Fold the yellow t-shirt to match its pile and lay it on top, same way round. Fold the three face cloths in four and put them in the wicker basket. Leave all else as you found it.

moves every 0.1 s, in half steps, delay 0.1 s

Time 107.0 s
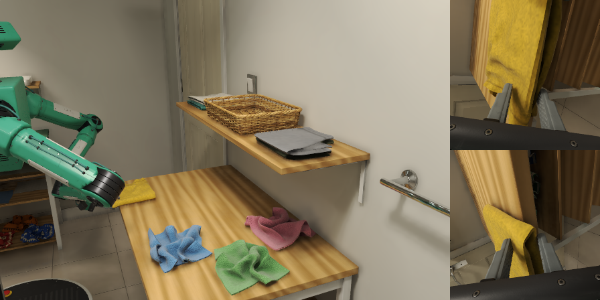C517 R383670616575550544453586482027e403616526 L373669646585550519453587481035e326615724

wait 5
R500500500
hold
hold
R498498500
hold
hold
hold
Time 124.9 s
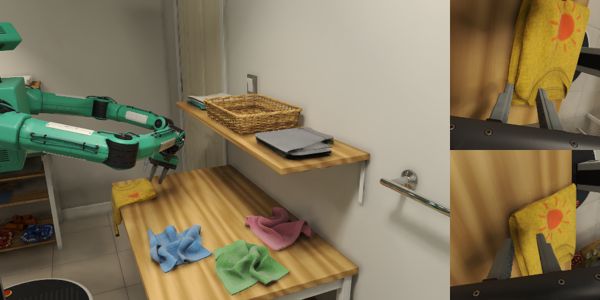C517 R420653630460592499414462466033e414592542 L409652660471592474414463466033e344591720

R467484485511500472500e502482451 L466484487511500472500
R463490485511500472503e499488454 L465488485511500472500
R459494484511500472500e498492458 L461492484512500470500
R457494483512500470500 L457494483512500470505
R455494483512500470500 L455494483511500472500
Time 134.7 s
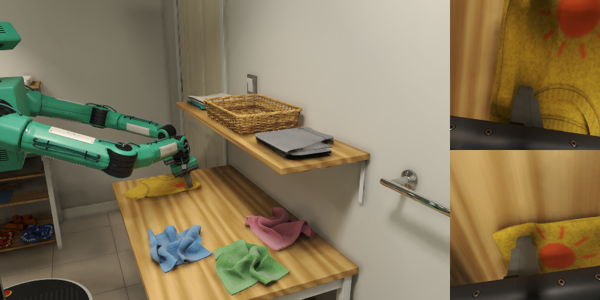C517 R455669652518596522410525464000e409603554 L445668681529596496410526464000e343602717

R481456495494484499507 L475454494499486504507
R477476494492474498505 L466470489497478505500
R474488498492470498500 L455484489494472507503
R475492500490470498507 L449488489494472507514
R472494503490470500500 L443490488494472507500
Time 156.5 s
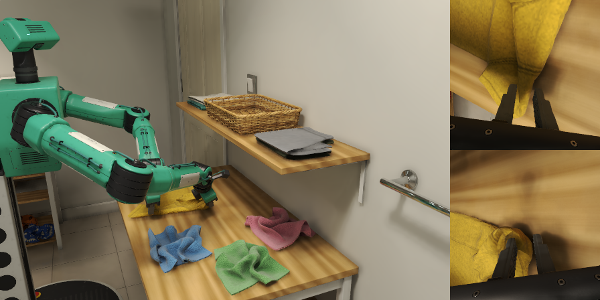C517 R479664599512580558550546426024e435593485 L424664586485591539533542416024e403592650

R502502490479510493500 L502502490482500491500
R502502490479510493503 L501502488481500493500
R502500490480508491500 L503502488481500493500
R501502488480508491500 L502504490483500494500
R503504488481508493500 L502504490483500494500
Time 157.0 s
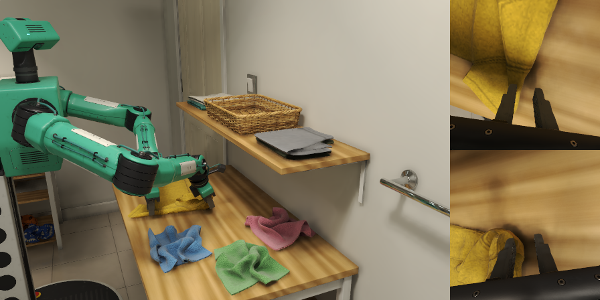C517 R480664596523589540545526415027e438590489 L426664583492597522536523410024e403593658

R503504486481508493500 L503504486483500494500
R507504479481508493500 L508506477484500492500
R509504471482508491500 L510506469484500492500
R511504466485508494500 L511504466487500495500
R511500466489504495500 L512500468491500496500e500502482
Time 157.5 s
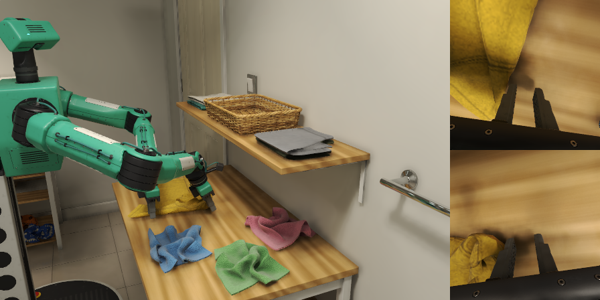C517 R482666591532592522540508409027e440589492 L428666578498600507536507407024e402596662

R511496464491504496500 L513496466493500496500
R510490467492504498503 L512488468493500496506
R508472475496502499500 L509472473
R507452481 L506454483
R500438494 L500440494
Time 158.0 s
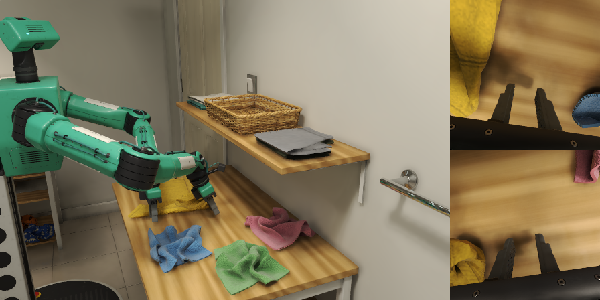C517 R486664582535593514536500407030e439587489 L431664569500600500537500407030e402596657

R495436503 L495436503
R496456507 L496456507
R497484505500500500503
hold
hold
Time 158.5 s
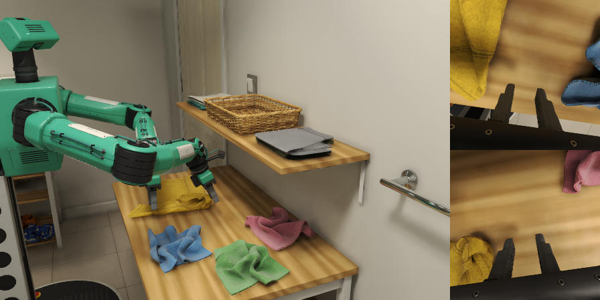C517 R486653582535593514537500407033e438582487 L431653569500600500537500407030e403591657

hold
L496498501
hold
hold
R498498500
R495498503500500502500 L497498505500500500496
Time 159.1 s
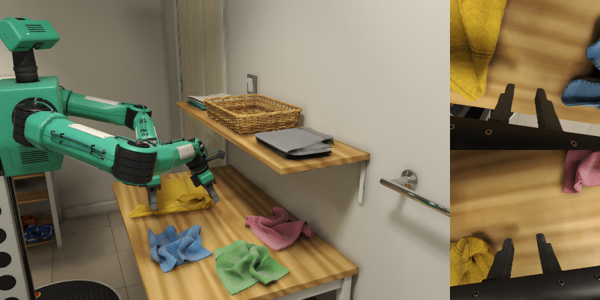C517 R486653582535593514537500407033e438582487 L431653569500600500537500407030e403591657

R478498513496500507500 L494498533e501492531
R461500525495500511500e516498529 L488496563500500500494
R453500532494500515500e517496531 L488496582
R451500531494500515500e517498533 L488496582500500500496
R452502529494500515500 L488498580
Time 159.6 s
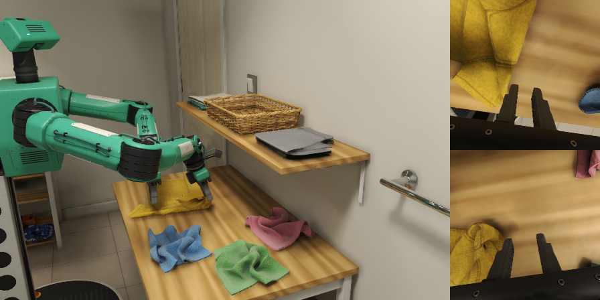C517 R478653587527596511537500407033e441582491 L429653582500600500537500407016e403589668

R454502528494500515500 L489498576500500500496
R454504528495500513500 L489502578
R453506530495500511500 L491504578500500502497
R454506528496500509500 L491508578
R454508528496500509500 L491512576
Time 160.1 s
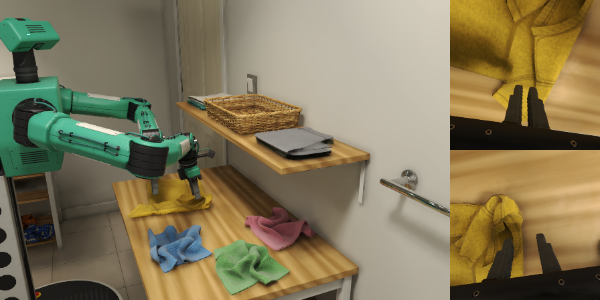C517 R466655594515599506537500407033e444583499 L428653602500600500537500407008e397589688

R454510528495500511500 L493518577e470498561
R454512528495500511500 L493520577500500498492
R454512526496500509500 L495522577
R454514526496500509500 L495526577
R454514528498500510500 L495528577
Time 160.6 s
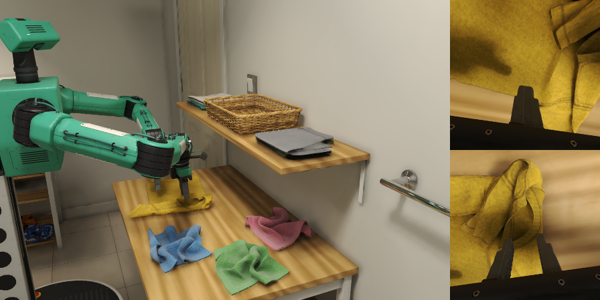C517 R454658601506600502537500407033e446586507 L427659623501600500537500407000e389590705

R459514525498500510500 L497528571
R474508514 L498518543
L498506516
R498500500500500502500
hold
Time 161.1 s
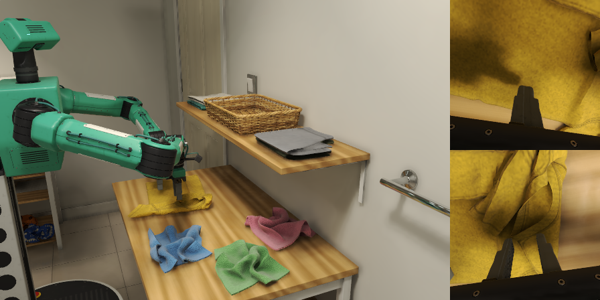C517 R448661605501600501537500407033e447589513 L426664635500600500536500407000e381592714

hold
R496504499 L497504505
R496512499 L495508511
R496520499 L492514515
R496524499 L491516518e492500508
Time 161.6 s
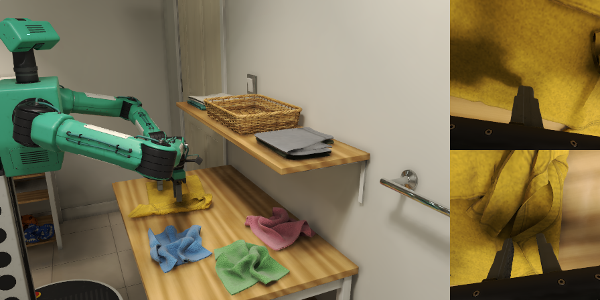C517 R448663605500600500537500407033e447590513 L426665636500600500537500407000e380592715

R495526497 L493518521
R495526497 L495516519
R494522499 L494516515
R496516499500500498497 L495510513
R498510500500500498509 L496504509
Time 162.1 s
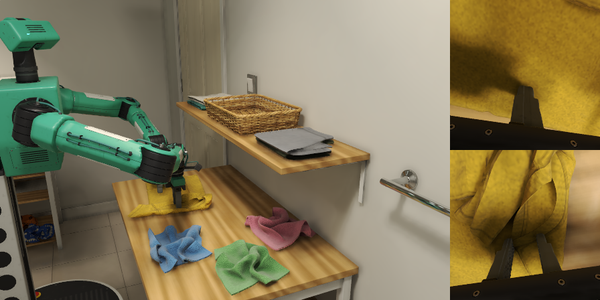C517 R447670605500600500537500407033e446593513 L425670641500600500536500407000e378593718

hold
R498502500 L498502501
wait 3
R499502496500500500495
R500502494500500500490
R502502492
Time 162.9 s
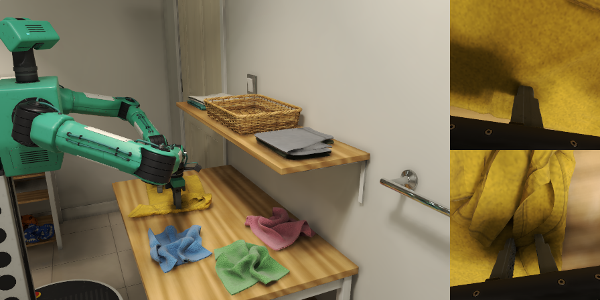C517 R447670604501600500537500407023e446594513 L424670641501600500537499407000e377593719

R501502494500500502493
R500502492
R500502492500500500494
R502502492
R501502494498500500497
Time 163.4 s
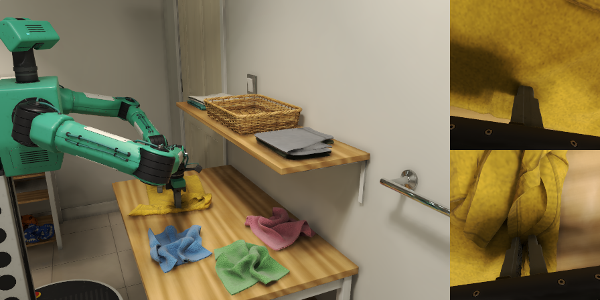C517 R447670603500600501537501407011e446593511 L424670641501600500537499407000e377593719

R500502492
R500502492e501494496
hold
hold
hold
